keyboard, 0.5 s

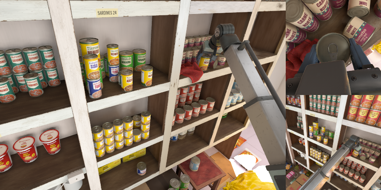R 361 317 950, -6 78 62, 100 9 -1, 64. Camera 1635, 1 52 86, 100 -3 0

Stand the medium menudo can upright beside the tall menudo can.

> r15 x13
